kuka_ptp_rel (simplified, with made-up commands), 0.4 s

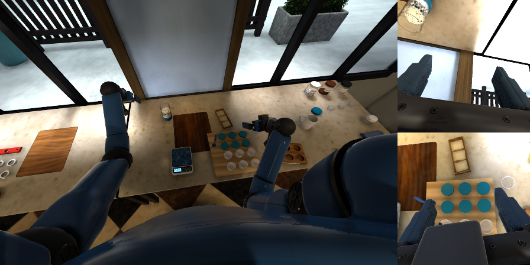R joints 33 1 123 24 -89 -31, 502 -385 312, 67 6 -74, 8 -100 0, 94. L joints 6 41 68 3 -77 -6, 772 276 319, 53 0 -85, 0 100 0, 94. Torso joints 788. Base. Head -10 57. Camera 98 -15 940, 53 -10 -84, -18 -98 0

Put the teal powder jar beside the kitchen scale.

R: PTP_REL {A1 0.13, A2 -0.08, A3 0.14, A4 0.11, A5 -0.06, A6 -0.07}
L: PTP_REL {A1 -0.01, A2 -0.17, A3 0.42, A4 -0.02, A5 -0.20, A6 0.02}
SET_base({forward -1.1, left -89.5, turn_left -1.41})
